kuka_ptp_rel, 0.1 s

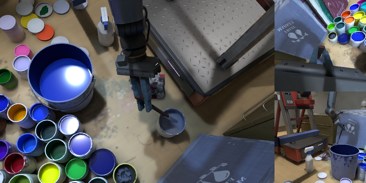R joints 0 56 133 114 50 -145, 546 190 346, 21 70 -68, 52 -67 -53, 17. Torso joints 275. Camera 739 322 1172, -23 -22 -95, -83 56 7

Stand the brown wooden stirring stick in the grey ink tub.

PTP_REL {A1 -0.34, A2 2.61, A3 -1.16, A4 1.34, A5 0.71, A6 -1.61}
GRIP(0.0)
